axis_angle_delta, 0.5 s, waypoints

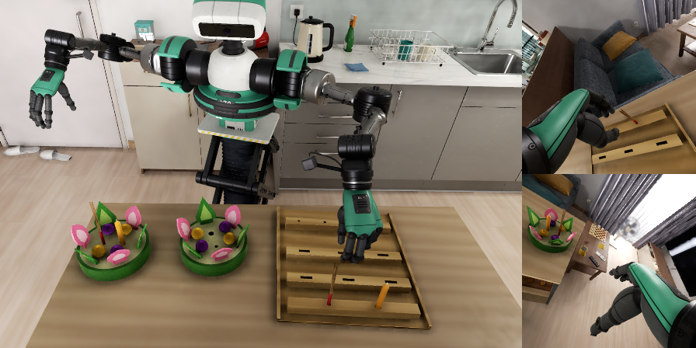R 392 -438 1092, 0 0 -100, 100 0 0, 96, tips 15 -12 123, 21 106 124, 4 106 125, -13 107 122, -28 104 102. L 622 448 1038, -5 -5 -100, -92 -39 6, 29, tips 15 -25 125, 24 -69 126, 7 -69 125, -10 -40 66, -21 -39 60. Base. Camera 1191 392 1630, -78 -19 -60, -26 96 3

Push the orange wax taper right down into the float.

right position: 0.0 0.0 0.0
left position: -0.3 10.9 -7.3; rotation: 0.22 -0.20 0.95 13.7; gripper: 2.9; thumb: 0.0 0.0 0.0; index: 0.0 0.0 0.0; middle: 0.0 0.0 0.0; ring: 0.0 0.0 -0.1; little: 0.0 0.0 0.0
base: 0.0 0.0 0.0
